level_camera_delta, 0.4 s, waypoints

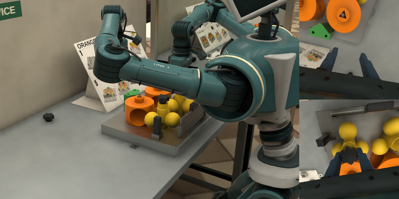R 117 496 1255, 1 100 0, -41 0 -91, 38. L -118 435 1196, 0 100 0, -48 0 -88, 54. Base. Camera 644, 0 40 92, 100 -1 0

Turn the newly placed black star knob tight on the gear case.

R501500501500500500495 L500500500 B500500500
